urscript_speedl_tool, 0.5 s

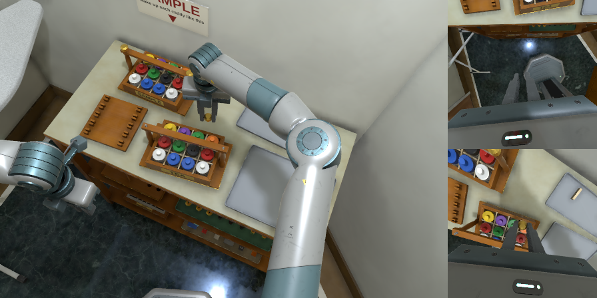R -16 941 555, 1 100 0, 99 -1 -10, 24. L -302 839 238, 0 100 0, 96 0 -29, 17. Base. Camera 1087, 3 90 43, 100 -3 0

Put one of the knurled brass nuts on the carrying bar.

speedl(in_tool([-0.054, -0.224, -0.052, 0.01, -0.01, -0.42]), a=5) # right
rq_move(255) # right
speedl(in_tool([0.000, -0.001, 0.000, 0.00, 0.00, 0.00]), a=5) # left
rq_move(221) # left
set_base([0.000, 0.000, 0.000])
